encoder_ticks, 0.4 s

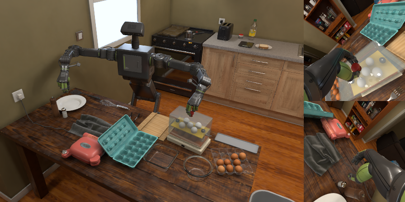R joints 106 74 -98 101 89 -59 11, 508 -359 1044, 1 0 -100, 95 30 1, 36, tips 15 21 124, 24 72 125, 6 72 125, -10 41 66, -21 39 60. L joints 75 82 -63 68 106 -70 -39, 471 573 1024, 0 -1 -100, -93 37 -1, 25, tips 14 -26 124, 24 -65 126, 6 -67 126, -10 -43 56, -22 -42 51. Torso joints 420. Base. Camera 1808 750 1910, -81 -27 -52, -32 95 1
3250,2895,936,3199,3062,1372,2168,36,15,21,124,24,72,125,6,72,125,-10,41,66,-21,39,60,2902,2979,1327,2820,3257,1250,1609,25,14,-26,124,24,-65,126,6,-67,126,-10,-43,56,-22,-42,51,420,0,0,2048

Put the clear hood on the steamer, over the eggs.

3250,2895,936,3199,3062,1372,2168,36,15,21,124,24,72,125,7,72,125,-10,41,66,-21,39,60,2880,2991,1322,2836,3270,1285,1600,11,16,-45,119,22,-56,122,6,-57,122,-10,-43,56,-21,-41,52,420,0,0,2048
